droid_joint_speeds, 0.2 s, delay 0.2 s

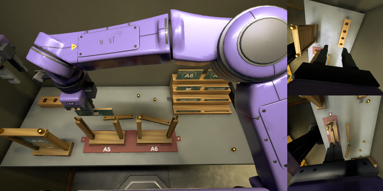R joints 127 -13 76 81 103 93 -34, 353 171 263, 0 0 -100, 100 0 0, 5. L joints 136 73 59 96 -31 -128 -24, 472 429 301, 0 0 -100, 100 0 0, 46. Torso joints 729. Head -1 54. Camera 123 -1 655, 58 -1 -81, -2 -100 0

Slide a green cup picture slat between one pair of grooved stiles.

[-0.03, -0.01, -0.01, 0.03, -0.01, -0.04, 0.04, 1.00, 0.00, 0.00, 0.00, 0.00, 0.00, 0.00, 0.00, 0.51, 0.000, 0.00, 0.00]
